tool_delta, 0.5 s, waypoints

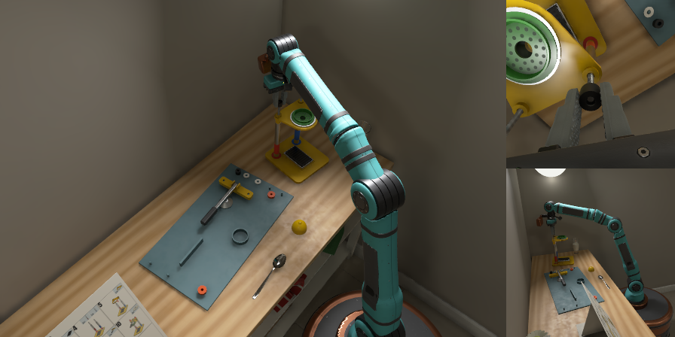R 91 1040 1166, 0 100 -1, -90 0 -44, 21. Base. Camera 1347, 0 77 64, 100 0 0

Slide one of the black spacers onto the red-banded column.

R500500515500500500488 B500500500
